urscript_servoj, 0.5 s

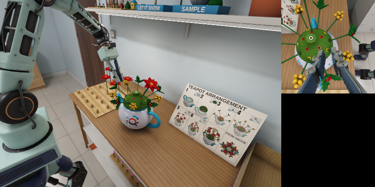R joints -28 26 4 96 -35 79 117, 476 99 326, 6 -59 -81, -95 -29 14, 17. Torso joints 387. Base. Camera 136 -513 666, 54 65 -53, 78 -62 4
servoj([-0.4911, 0.4580, 0.0777, 1.6757, -0.6045, 1.3715, 2.0340])
rq_move(224)
set_torso([0.387])
set_base([0.000, 0.000, 0.0000])

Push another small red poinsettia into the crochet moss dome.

servoj([-0.6921, 0.4712, 0.2450, 1.7436, -0.6302, 1.3910, 2.1061])
set_torso([0.386])
set_base([0.000, 0.000, 0.0001])
